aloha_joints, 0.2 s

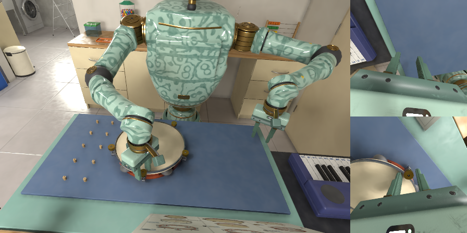R joints 81 17 -70 66 105 -115 25, 607 -121 78, 0 0 -100, 85 -52 0, 35. L joints 97 66 -95 120 114 -100 57, 434 297 108, 0 0 -100, -47 -88 0, 41. Torso joints 253. Base. Camera 974 -23 603, -78 -1 -62, -6 100 5
[1.685, 1.147, -1.657, 2.098, 1.987, -1.739, 1.001, 0.38, 1.422, 0.297, -1.224, 1.154, 1.837, -2.011, 0.428, 0.32, 0.253, 0.000, 0.000, 0.000]

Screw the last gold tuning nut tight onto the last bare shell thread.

[1.684, 1.147, -1.657, 2.098, 1.987, -1.739, 1.000, 0.38, 1.400, 0.286, -1.177, 1.148, 1.824, -2.051, -0.071, 0.32, 0.253, 0.000, 0.000, 0.000]
